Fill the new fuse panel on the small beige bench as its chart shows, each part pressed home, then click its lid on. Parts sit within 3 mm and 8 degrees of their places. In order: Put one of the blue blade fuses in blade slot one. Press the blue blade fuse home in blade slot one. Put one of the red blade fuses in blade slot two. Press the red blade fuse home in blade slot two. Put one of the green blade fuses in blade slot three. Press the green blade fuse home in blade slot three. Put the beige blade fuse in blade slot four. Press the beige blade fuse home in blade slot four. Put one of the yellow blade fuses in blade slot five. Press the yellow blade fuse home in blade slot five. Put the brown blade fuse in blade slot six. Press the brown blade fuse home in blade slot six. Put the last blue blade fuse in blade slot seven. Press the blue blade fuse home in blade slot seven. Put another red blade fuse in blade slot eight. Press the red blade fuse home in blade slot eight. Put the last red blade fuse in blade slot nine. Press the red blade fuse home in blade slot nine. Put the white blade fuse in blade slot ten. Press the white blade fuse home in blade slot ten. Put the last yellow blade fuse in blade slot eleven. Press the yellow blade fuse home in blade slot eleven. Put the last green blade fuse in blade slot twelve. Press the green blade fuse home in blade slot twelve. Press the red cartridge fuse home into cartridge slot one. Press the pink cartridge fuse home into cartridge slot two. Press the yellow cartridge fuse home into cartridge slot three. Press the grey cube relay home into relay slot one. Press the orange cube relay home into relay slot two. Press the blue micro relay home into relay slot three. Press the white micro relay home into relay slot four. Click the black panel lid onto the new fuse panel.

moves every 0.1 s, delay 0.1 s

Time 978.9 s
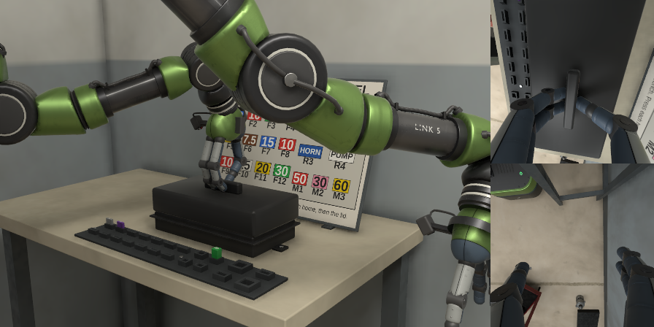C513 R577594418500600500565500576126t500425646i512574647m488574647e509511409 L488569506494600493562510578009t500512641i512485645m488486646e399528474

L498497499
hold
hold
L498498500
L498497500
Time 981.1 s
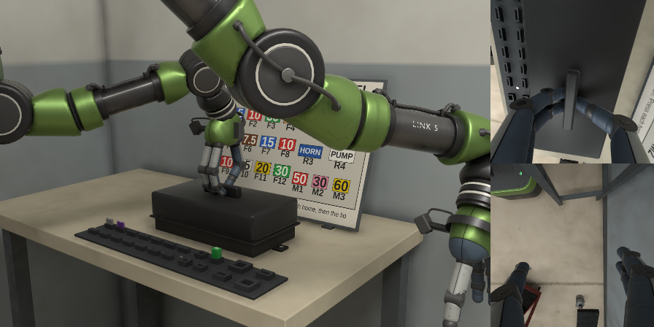C513 R576593418500600500565500576126t500425646i512574647m488574647e509510410 L488571507495600493562509578009t500511640i512485644m488485645e399528474

L498498498
L498497498
L498496498
hold
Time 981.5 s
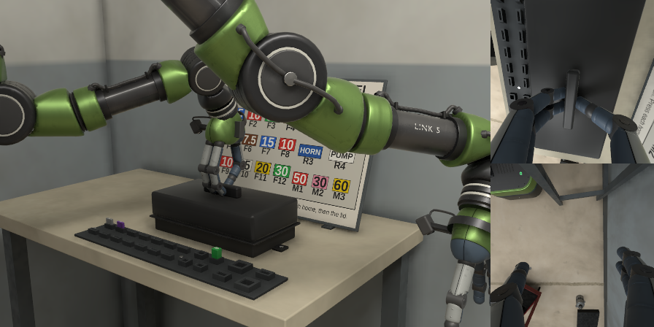C513 R577594418500600500565500576126t500425646i512574647m488574647e509511409 L488571506494600493562510578009t500512641i512485645m488485645e398528474

hold
L499497499
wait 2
L499498499t500486494i500513495m500514495
Lt500499500i500501500m500501500
L499491499t500501500i500499500m500499500
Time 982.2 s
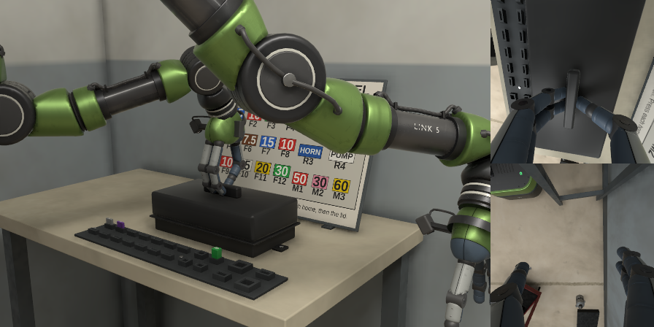C513 R577593418500600500565500576126t500425646i512574647m488574647e509511409 L488571506494600493562510578010t500512642i512485646m488485646e398528474

L498482499t500502500i500497500m500497500
L496466499t500503499i500496499m500497499
L492455497t500509501i500490500m500490500
L481453492t500511502i500490500m500490500
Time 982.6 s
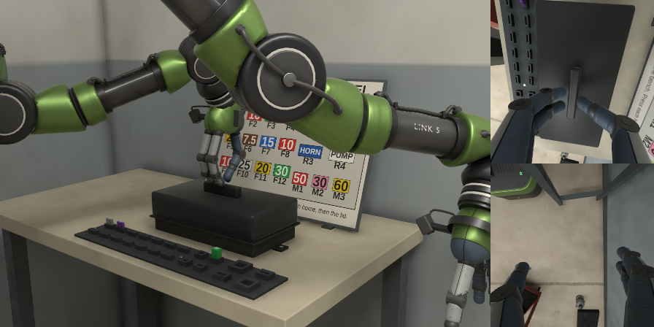C513 R577593418500600500565500576126t500425646i512574647m488574647e509511409 L488561506494600493562509578019t500517642i512481646m488481646e399528474

L469458487t500510503i500492501m500491501
L457467482t500507502
L450475478
L447480477i500499500
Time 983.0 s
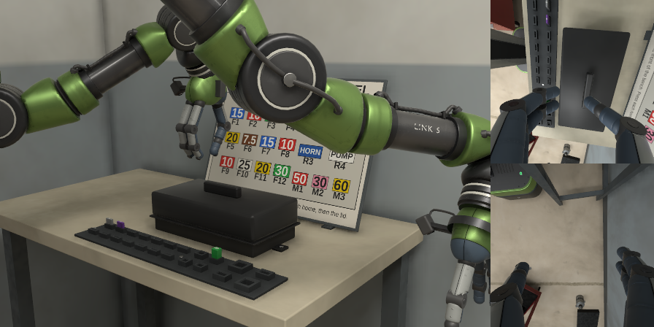C513 R577593418500600500565500576126t500425646i512574647m488574647e509511409 L476549501495600493562509578038t500527645i512473646m488473647e393530472

L448483477i500499500
L456486481t500501501
L465490485
L477494490
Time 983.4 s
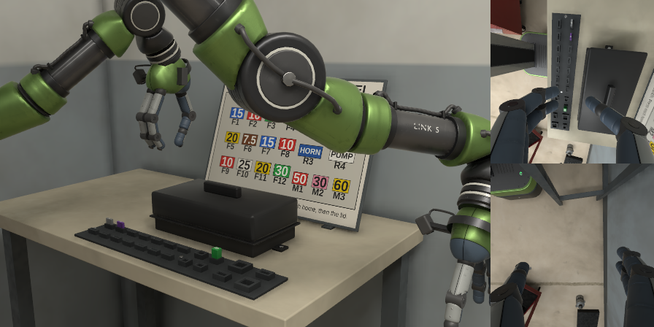C513 R577593418500600500565500576126t500425646i512574647m488574647e509511409 L461544494495600493562509578039t500529645i512472646m488473647e382534468

L486496494
L492498497
hold
hold
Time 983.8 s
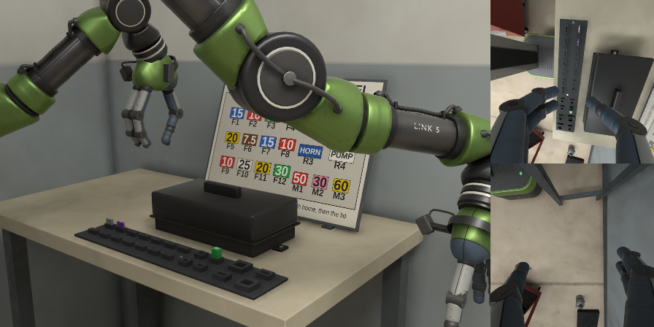C513 R577593418500600500565500576126t500425646i512574647m488574647e509511409 L458543492494600493562509578040t500529646i512472646m488473647e380534468

hold
hold
hold
hold
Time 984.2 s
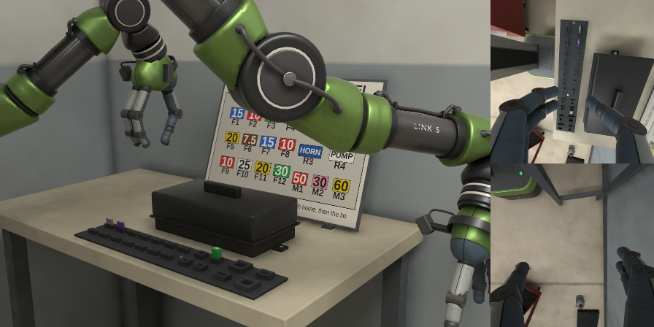C513 R577593418500600500565500576126t500425646i512574647m488574647e509511409 L458543492494600493562509578040t500529646i512472646m488473647e380534468

hold
hold
hold
hold
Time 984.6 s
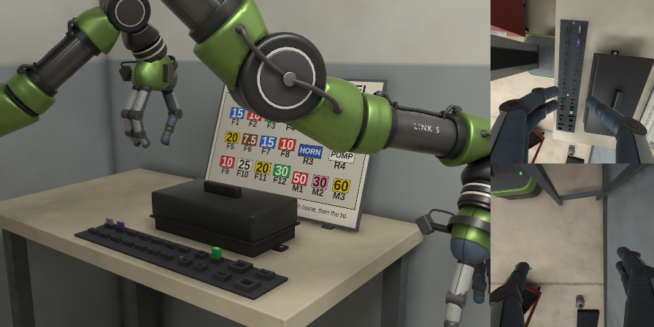C513 R577593418500600500565500576126t500425646i512574647m488574647e509511409 L458543492494600493562509578040t500529646i512472646m488473647e380534468

done
